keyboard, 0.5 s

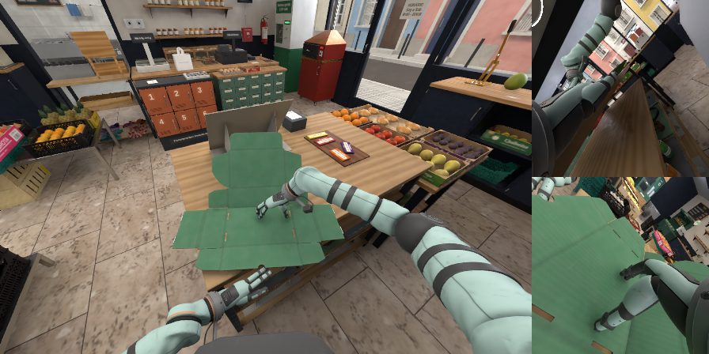R 28 543 387, -2 100 0, -100 -2 0, 81, tips 13 -10 103, 18 88 105, 4 90 105. L -35 612 168, 43 84 33, -67 54 -51, 24, tips 47 -87 63, 22 -120 81, 4 -127 89. Base. Camera 1417, 0 67 74, 100 0 0

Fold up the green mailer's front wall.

L> a8 r48 w17 k3 e2 j5 middle 0 1 1
